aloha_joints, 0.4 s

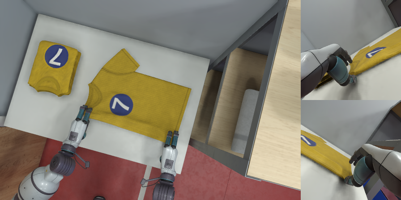R joints 20 12 0 126 -1 -46 13, 672 -249 806, 57 -2 -82, 82 -3 57, 57, tips 22 19 153, 30 96 155, 6 97 155. L joints 31 29 -25 122 -15 -51 44, 698 158 798, 57 -3 -82, -82 3 -57, 52, tips 21 -25 153, 30 -98 155, 6 -97 155. Torso joints 421. Base. Camera 736 -137 2134, 8 1 -100, 21 -98 0
[0.541, 0.512, -0.429, 2.138, -0.261, -0.882, 0.770, 0.44, 0.021, -0.025, 0.153, 0.030, -0.098, 0.155, 0.006, -0.097, 0.155, 0.352, 0.212, -0.007, 2.200, -0.012, -0.801, 0.228, 0.48, 0.022, 0.019, 0.153, 0.030, 0.096, 0.155, 0.006, 0.097, 0.155, 0.421, 0.000, 0.000, 0.000]

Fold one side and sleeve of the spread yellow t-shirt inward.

[0.551, 0.537, -0.432, 2.173, -0.202, -0.934, 0.749, 0.57, 0.021, -0.010, 0.153, 0.030, -0.098, 0.155, 0.006, -0.098, 0.155, 0.397, 0.220, -0.011, 2.210, 0.003, -0.889, 0.226, 0.50, 0.021, 0.019, 0.153, 0.030, 0.098, 0.155, 0.006, 0.098, 0.155, 0.421, 0.000, 0.000, 0.000]
